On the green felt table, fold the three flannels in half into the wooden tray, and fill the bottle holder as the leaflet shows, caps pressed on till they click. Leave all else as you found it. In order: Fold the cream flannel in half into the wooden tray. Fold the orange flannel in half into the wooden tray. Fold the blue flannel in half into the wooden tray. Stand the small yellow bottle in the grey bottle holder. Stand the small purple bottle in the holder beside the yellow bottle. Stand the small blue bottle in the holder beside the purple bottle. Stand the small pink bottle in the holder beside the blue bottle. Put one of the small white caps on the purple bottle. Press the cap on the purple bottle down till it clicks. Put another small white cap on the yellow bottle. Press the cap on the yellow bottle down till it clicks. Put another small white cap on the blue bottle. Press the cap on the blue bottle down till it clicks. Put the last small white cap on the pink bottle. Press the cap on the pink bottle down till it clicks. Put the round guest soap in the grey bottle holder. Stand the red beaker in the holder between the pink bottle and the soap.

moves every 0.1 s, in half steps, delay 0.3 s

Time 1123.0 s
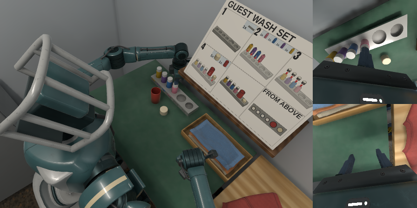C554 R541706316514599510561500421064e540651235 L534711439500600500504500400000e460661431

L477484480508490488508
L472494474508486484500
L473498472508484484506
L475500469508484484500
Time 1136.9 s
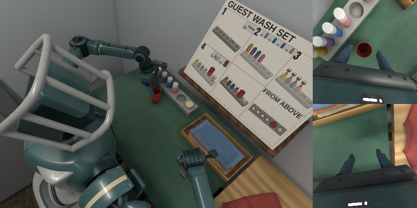C554 R541706316514599510561500421064e540651235 L507710426532594487462500408071e417662450

L503532499
L501532498500500500495
L500528500
L500522500
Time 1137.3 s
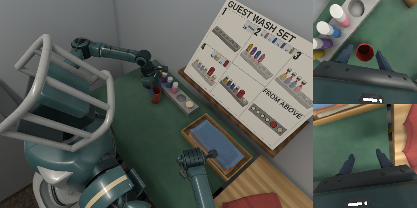C554 R541706316514599510561500421064e540651235 L508717426531594487463500407067e418665450

L500514500
hold
hold
hold
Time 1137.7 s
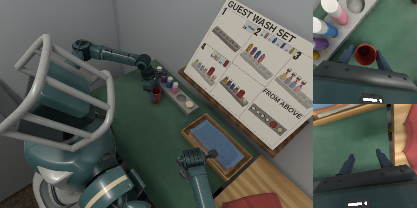C554 R541706316514599510561500421064e540651235 L508722426531594487462500407065e418667449

L500498500500500500497
hold
L500500500500500500497
hold
L500500500500500500497
